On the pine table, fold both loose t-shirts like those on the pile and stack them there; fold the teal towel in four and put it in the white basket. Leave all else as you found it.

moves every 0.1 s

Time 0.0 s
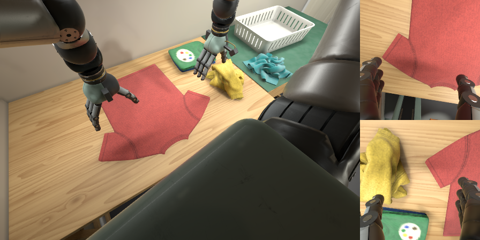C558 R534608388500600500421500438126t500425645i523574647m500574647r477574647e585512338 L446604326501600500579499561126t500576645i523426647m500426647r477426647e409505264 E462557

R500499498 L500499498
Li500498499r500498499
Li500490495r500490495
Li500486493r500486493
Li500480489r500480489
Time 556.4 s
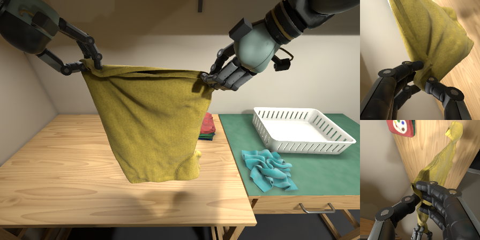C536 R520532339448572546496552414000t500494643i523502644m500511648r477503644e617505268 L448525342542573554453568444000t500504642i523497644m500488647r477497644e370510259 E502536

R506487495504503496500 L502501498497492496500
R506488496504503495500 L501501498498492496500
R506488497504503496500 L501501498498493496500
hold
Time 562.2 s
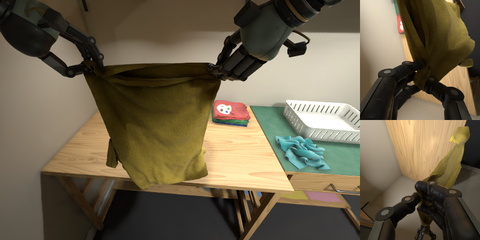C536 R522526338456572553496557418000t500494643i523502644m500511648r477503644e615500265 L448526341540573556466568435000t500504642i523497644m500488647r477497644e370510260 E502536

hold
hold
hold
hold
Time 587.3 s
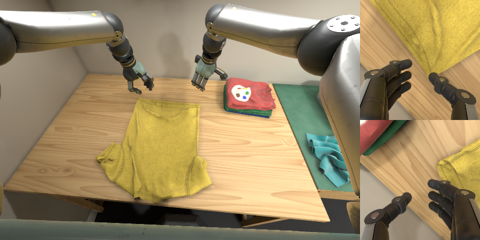C553 R527616398496596526437518425029t500476645i523522647m500523647r477523647e569533316 L457621392519597514422524442030t500525645i523477647m500477647r477477646e412527316 E502552

R512491497499517502500t500498500i500502500m500502500r500502500 L513493482500514502500i500499500r500499500
R513492497499517502500t500499500i500501500m500501500r500501500 L513493482500514501500t500501500i500498500m500499500r500498500
R513493497498517502500t500498500i500502500m500502500r500501500e497496499 L513494481499515501500
R513494496498517502500t500499500m500501500e496493499 L513495480499515502500t500501500m500499500
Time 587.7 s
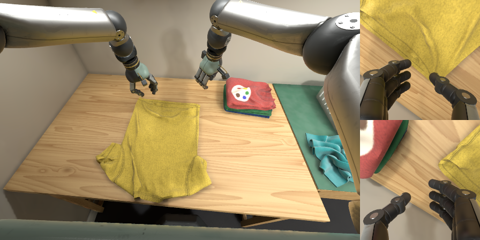C553 R532613397500597525419514444032t500474645i523524647m500524647r477524647e570532316 L463619384519598510411522460032t500526645i523476647m500476647r477476646e411524315 E502552

R512494497499517502500t500499500m500501500r500501500e497497500 L513496481500515502500t500501500i500499500m500499500r500499500
R513496497499518502500e499501500 L514497480500516502500t500501500m500499500r500499500
R512498496499518502500t500498500i500501500m500501500r500502500e497501501 L514496481500515502500t500502500i500499500m500499500r500499500
R511498496499517502500t500499500r500501500e496497500 L513497481500515502500
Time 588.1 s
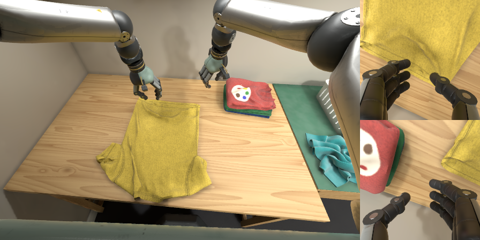C553 R537611396503597522406510467034t500473645i523525647m500525647r477525647e571530316 L469617376518598506403519482034t500527645i523475647m500475647r477475646e413520314 E502552

R511498496499518502500t500498500i500502500m500502500r500502500e495496500 L513498481500515501500i500499500m500498500r500499500
R510499495499518502500t500499500i500501500m500501500r500501500e495499501 L512498482500515501500i500499500r500499500
R509499495499517502500t500498500i500502500m500502500r500502500e496500501 L512498482500515502500t500501500i500498500r500498500
R509499495499516502500t500499500i500501500m500501500r500501500e496500501 L512498481500514502500i500499500r500499500
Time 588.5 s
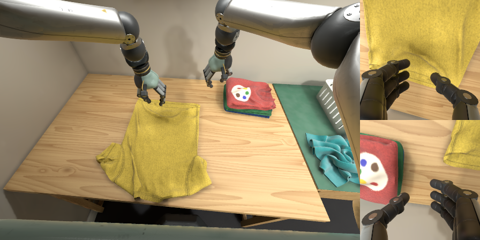C553 R541611395505598520401507490037t500472645i523526647m500526647r477526647e571528315 L473617369517599503401517502037t500528645i523474647m500473647r477474647e415517314 E502552

R510499495499517502500t500498500i500501500m500502500e496501501 L513498481500514502500t500502500i500498500m500499500r500498500
R510500495499517502500t500499500m500501500e496501501 L512498482500514502500t500501500i500499500r500499500
R509499495499516502500t500499500i500501500m500501500r500501500e497501501 L512498483499514501500t500502500i500499500m500498500r500499500
R508499495499515502500e496502502 L512498483499513501500r500499500
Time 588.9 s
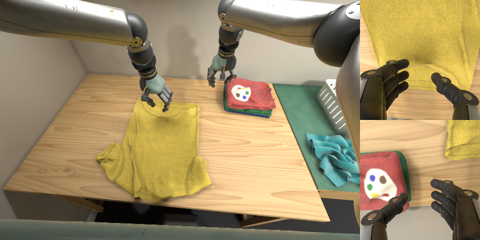C553 R546611393507598516402504518040t500471645i523527647m500528647r477527647e571527315 L479616361514599499404514526039t500529645i523472647m500472647r477472647e418514313 E502552

R508500495499514502500t500499500i500502500m500501500r500502500e496502502 L511499484500512502500i500499500
R508499495499514502500i500501500r500501500e496502502 L511499484500513502500r500499500
R508498496499514501500t500498500i500502500m500502500r500502500e496500500 L510499484500512501500t500501500i500498500r500499500
R507499496499513501500t500499500i500500499m500501500r500500499e496500500 L510499484500511501500i500499500r500499500
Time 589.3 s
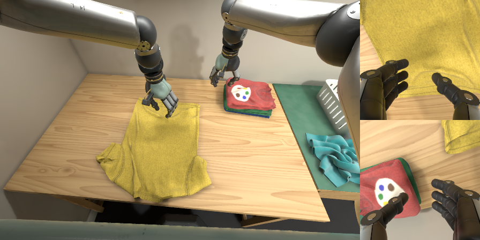C553 R549611392507599513407502537041t500470645i523529647m500528647r477529647e572527315 L483616355511599496410512541042t500530645i523472647m500471647r477471647e421511313 E502552

R506499496499513502500t500498500i500501500m500501500r500501500e497502501 L509498486500511501500t500501500i500499500m500499500r500499500
R507499496499513502500t500499500i500501500r500501500e497502501 L510498486500511501500r500499500
R507500495499512501500t500499500m500501500r500502500e497502501 L510499486500511501500t500502500i500499500m500498500r500499500
R507499496499512501500e497501500 L509499486500511501500t500501500
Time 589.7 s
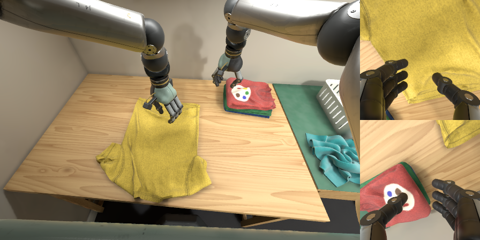C553 R552611390508599510417501556043t500469645i523530647m500530647r477530647e572526314 L488616348509599495419510558043t500531645i523470647m500470647r477470647e425509313 E502552

R506499496499512501500t500499500i500501500m500501500 L508499487500510501500t500501500i500499500r500499500
R505499496500511501500 L507499488500509501500t500501500i500499500r500499500
R503500496500506501500 L505499492500506501500
hold
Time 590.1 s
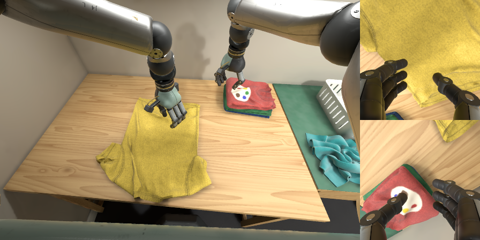C553 R554611390507599508426500568045t500468645i523530647m500530647r477531647e573527314 L491616343506600494427509568045t500532645i523470647m500469647r477470647e428508313 E502552

R500499498500500500500 L500499499
hold
hold
hold
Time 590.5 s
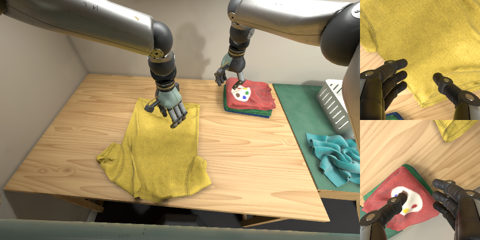C553 R554611389507599508426500568045t500468645i523530647m500530647r477531647e573527314 L491616343506600494427509568046t500532645i523469647m500469647r477469647e428508313 E502552

R499499498 L499499499
hold
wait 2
B500500503
B500500512
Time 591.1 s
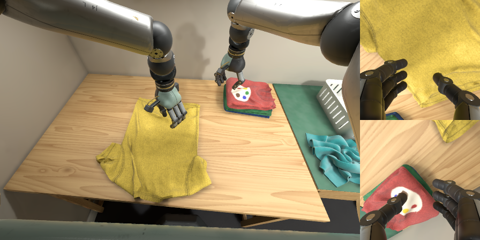C553 R554611389507599508426500568045t500468645i523530647m500530647r477531647e573526314 L490616343506600494427509568046t500532645i523469647m500469647r477469647e428508312 E502552

B500500525
B499500538
B499500549
B499501559
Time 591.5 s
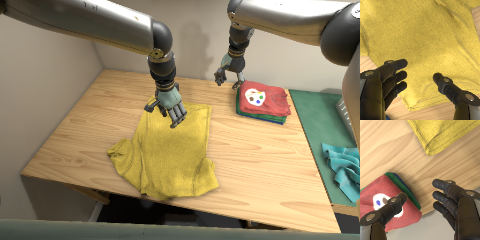C553 R554611389507599508426500568045t500468645i523530647m500530647r477531647e573526314 L490616343506600494427509568046t500532645i523469647m500469647r477469647e428508312 E502552

B499501566
B499500571
B499500574
B499500575
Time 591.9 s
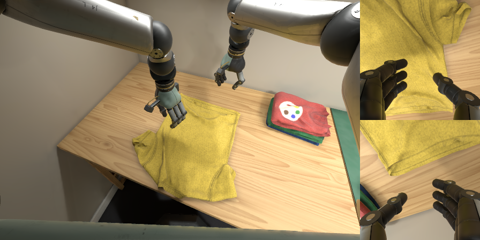C553 R554611389507599508426500568045t500468645i523530647m500530647r477531647e573526314 L490616343506600494427509568046t500532645i523469647m500469647r477469647e428508312 E502552

B498500573
B498500569
B499501559
L500499499 B500501551
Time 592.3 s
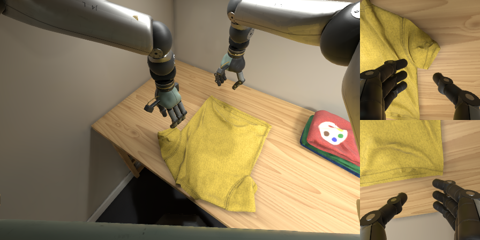C553 R554611389507599508426500568045t500468645i523530647m500530647r477531647e573526314 L491616343507600494427509568046t500532645i523469647m500469647r477469647e428508313 E502552

B500500540
B499500528
B499500515
R501499498
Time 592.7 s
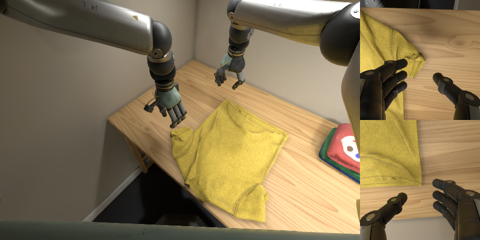C553 R554611389507599508426500568045t500468645i523530647m500530647r477531647e573526314 L490616343507600494427509568046t500532645i523469647m500469647r477469647e428508312 E502552

hold
hold
hold
hold
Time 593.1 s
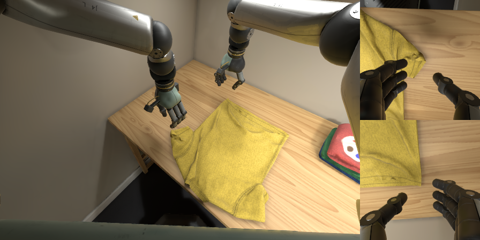C553 R554611390507599508426500568045t500468645i523530647m500530647r477531647e573527314 L490616344506600494427509568046t500532645i523469647m500469647r477469647e428508312 E502552

hold
hold
hold
E498500
E481503
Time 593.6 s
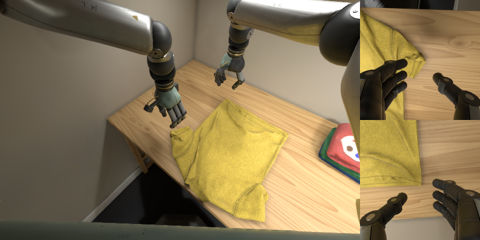C553 R554611390507599508426500567045t500468645i523530647m500530647r477531647e573527314 L490616343506600494427509568046t500532645i523469647m500469647r477469647e428508312 E502552

E455507
E431511
E426511
E443508
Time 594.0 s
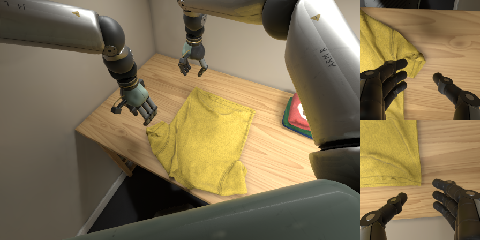C555 R515610399505599509412500548045t500468645i523530647m500530647r477531647e551526330 L464615339508600495413509549046t500532645i523469647m500469647r477469647e411507294 E488554

hold
hold
hold
hold
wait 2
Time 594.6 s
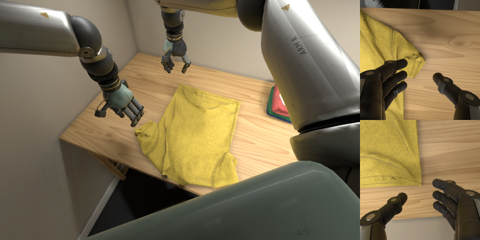C555 R496610400504599510408500538045t500468645i523530647m500530647r477531647e540526336 L452615335508600496408509539046t500532645i523469647m500469647r477469647e404507284 E482555

R500507498 L500506499
R500516498499500500500 L500513499
R499522498 L499517500
R499523499 L499518500500499501500
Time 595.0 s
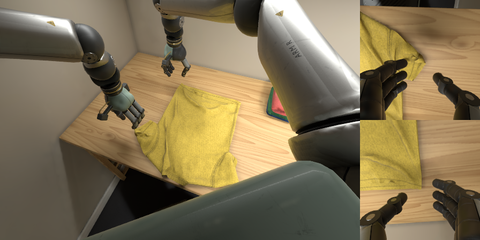C555 R496616400504600509408500538045t500468645i523530647m500530647r477531647e539529337 L452620335508600496408509539046t500532645i523469647m500469647r477469647e404510286 E482555

R499524498499499501500 L500520500501499501500
R500526498 L500521499
R500526498499500501500 L500521499
R500526498 L500522499500499501500e498523509
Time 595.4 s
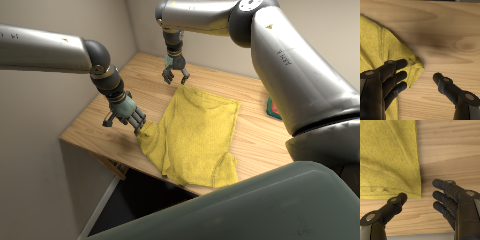C555 R495628399503600507407500538045t500468645i523530647m500530647r477531647e538536338 L452629335507600497408508538046t500532645i523469647m500469647r477469647e404516289 E482555

R500525498 L500521499
R500524498 L500520499
R500521499500500500500 L500518499
R501517499 L500515499
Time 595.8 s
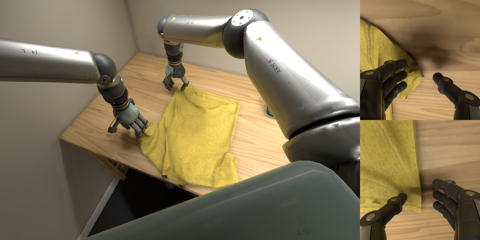C555 R495639399503600507407500538045t500468645i523530647m500530647r477531647e536543338 L452638335506600497407507537046t500532645i523469647m500469647r477469647e404524292 E482555

R500510498 L500509499
L500502499501500500500
hold
hold
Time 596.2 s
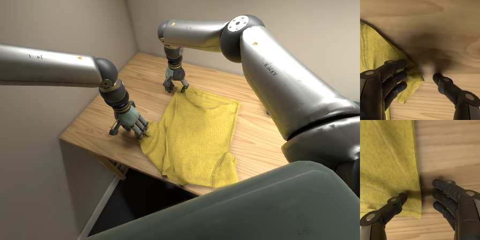C555 R495642399503600507407500538045t500468645i523530647m500530647r477531647e536545338 L452641335506600497407507537046t500532645i523469647m500469647r477469647e404525292 E482555

hold
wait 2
R501500498 L500500499500501500500
R501502498500499500500 L500502499
R501503498
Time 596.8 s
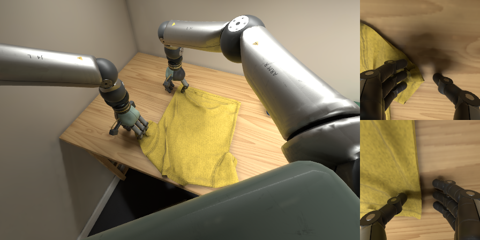C555 R495642400503600507407500537045t500468645i523530647m500530647r477531647e536546338 L452641335506600497408507538046t500532645i523469647m500469647r477469647e404525293 E482555

R501503498i500501500 L500502499
R501503498 L500503499
Rt500502500i500499501m500498500r500498500 L501503499t500498500i500502500m500502500r500502500
R502503498t500504499i500499500m500498499 L502502499t500497499m500503499
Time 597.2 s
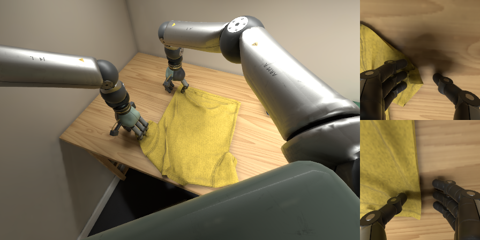C555 R495642400502600507407500537045t500468645i523530646m500530647r477531647e536546338 L452642336506600497408507538045t500532645i523470647m500469647r477470647e404526293 E482555

R503503497t500507498i500497500m500496499r500497499 L503503498t500493498i500504499m500504499r500503499
R504503497t500511497i500495499m500494499r500495499 L504502498t500489498i500505499m500506499r500505499
R505503497t500509498 L504501498r500504499
R505503497t500509498i500493499m500495499r500495499 L503501498t500490498i500505499m500505499r500505499
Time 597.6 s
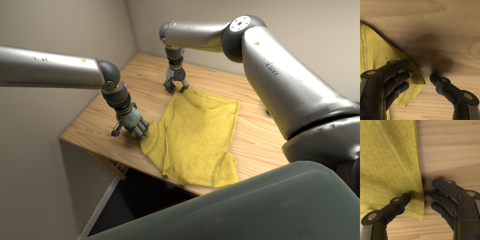C555 R496642400502600507407499537031t500476643i523529646m500525646r477526646e537546338 L453643335506600497408507538033t500525643i523474646m500474646r477474646e405526294 E482555

R505502496t500505500 L503500498t500494499m500504499r500504500
R505502496t500506499i500493500m500496499r500496499 L503500498t500493499i500505500m500505500r500505500
R505502497t500503500m500497500r500497500 L503500498t500497500r500503500
R505502497t500504499i500493500m500496500r500496500 L503500498t500494499i500505500m500505500r500504500
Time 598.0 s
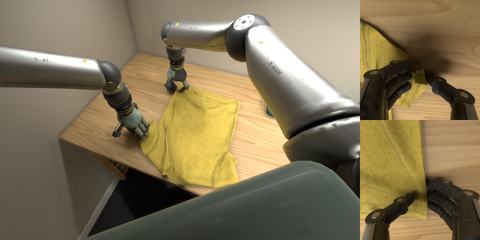C555 R497643399502600507407499537021t500482642i523524645m500521645r477522645e539545339 L454643335506600497408507538021t500518642i523479646m500479646r477479645e405527294 E482555

R505502497t500505499i500493500m500496500r500496500 L503500498t500494498i500505499m500505499r500505499
R505502497t500505499m500496500r500496500 L503501498i500504499m500505499
R505503497t500505499i500495500m500496500r500496500 L503501498t500495499i500504499r500504499
R505503497t500504499i500495500m500496500r500496500 L503501498i500503500m500503500r500503500
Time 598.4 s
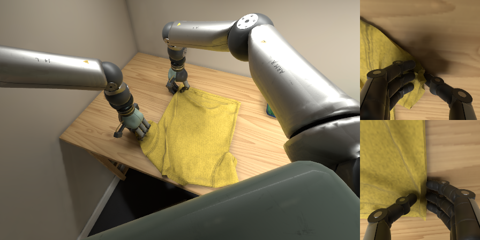C555 R498643399502600507407499537014t500486642i523520645m500517645r477518645e541545339 L455643334507600497408507538012t500513641i523483645m500484645r477483645e406527294 E482555

R505503497t500504500i500495500 L503502498
R505503497i500495500m500497499r500497499 Lt500497500i500502500m500502500r500502500
R505503497t500503499i500495500m500497499r500497499 L503501498i500502500m500502500
R505503497t500503499i500495500m500497499 L503502498r500502501
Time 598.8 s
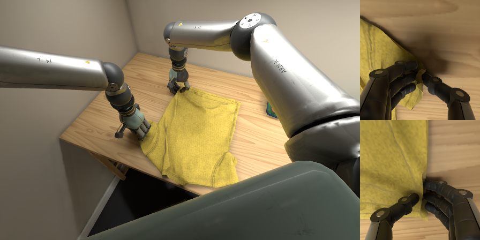C555 R499643398502600507407499537006t500490641i523516644m500513645r477514645e542545339 L456643334507600497408507538004t500510641i523487644m500488644r477487644e406527294 E482555

R505503497m500497500r500497500 L503502498t500498500i500502501m500502501
Rt500502500 Lt500498500i500501501m500501501r500501501
Rt500502500m500498500 Lt500497500i500501501m500501501r500501501
Rt500502500i500497501m500498500r500498500 Li500501500m500501500
R503503498t500503500m500497500 Lt500496499m500502500r500501500
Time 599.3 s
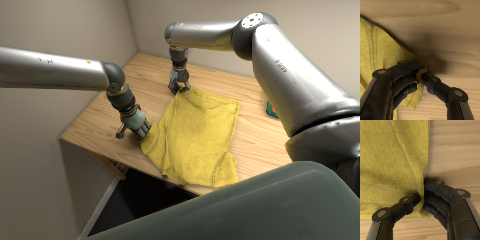C555 R500643398502600507407499537001t500492641i523512644m500511645r477511645e543545339 L457643334507600497408507538001t500508642i523490644m500490644r477490644e406527295 E482555

Rr500498500 Lt500496499i500501500r500501500
Ri500497500r500498500
R503504498500500499500t500504499i500496500m500496499r500498500 Li500502500m500503500r500501500
Rr500498500 Lt500496498r500501500
Rm500495499r500498500
Lt500495498r500501500
Rt500504498i500498500
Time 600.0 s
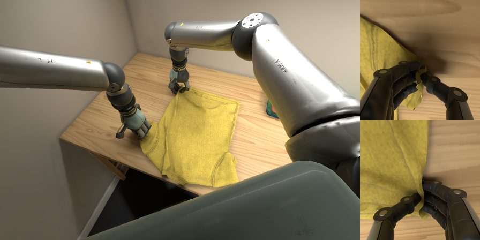C555 R500643398502600507407499537000t500493642i523508644m500511646r477508645e543545340 L457643334507600497408507538001t500508642i523492644m500490645r477492644e406527295 E482555

Rt500505498m500494498r500499500
R503503498 L501500499
R504499498 L501492499
R505495498 L502484499m500504499
R505491498i500499500r500499500 L504479498i500501500r500501500
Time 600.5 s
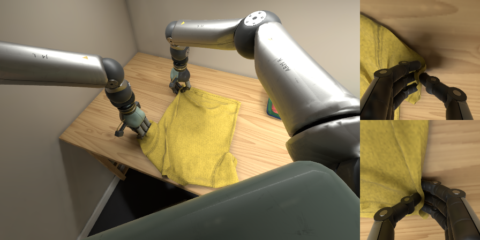C556 R501642397502600506407500537000t500493642i523507644m500511646r477507645e544544339 L457640333507600497408507538000t500507642i523492644m500489646r477492644e406525293 E482555

R504489497501500500500 L506478496500500499500m500505499
R503489496501500501500m500493498 L508479496
R504489497i500499500 L510480495
R506490497t500505498 L514480494499500499500i500501500r500501500
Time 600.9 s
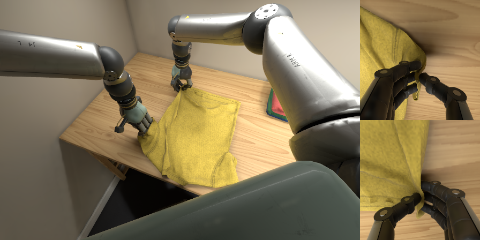C555 R503637397501600507407499537000t500493642i523507644m500511646r477506645e548541339 L462630332508600497408508538000t500507642i523493644m500489646r477493644e406520292 E482555

R508491496500500501500r500499500 L516481493t500496498
R509491495 L520482491500500499500e509490500
R510491494500500501500i500499500 L523483490500500499500m500506498e511490501
R511492494500500501500t500506498 L525485489
